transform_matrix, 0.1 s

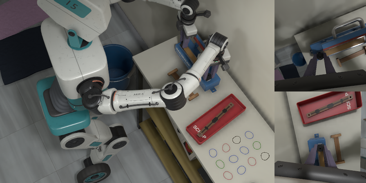R 571 -226 85, 0 0 -100, -99 14 0, 25. L 544 -20 85, 0 0 -100, -9 -100 0, 25. Base. Camera -54 -970 1620, 17 45 -88, 93 -37 -1
right matrix: -0.142 -0.990 0.001 0.571 -0.990 0.142 0.002 -0.226 -0.002 -0.001 -1.000 0.085; gripper: 0.025
left matrix: 0.996 -0.092 -0.004 0.544 -0.092 -0.996 0.000 -0.020 -0.004 0.001 -1.000 0.085; gripper: 0.025
base: 0.000 0.000 0.000

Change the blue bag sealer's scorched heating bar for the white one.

right matrix: -0.548 -0.836 0.002 0.571 -0.836 0.548 0.001 -0.226 -0.002 -0.001 -1.000 0.084; gripper: 0.000
left matrix: 0.856 -0.517 -0.003 0.544 -0.517 -0.856 0.002 -0.020 -0.004 0.000 -1.000 0.084; gripper: 0.000
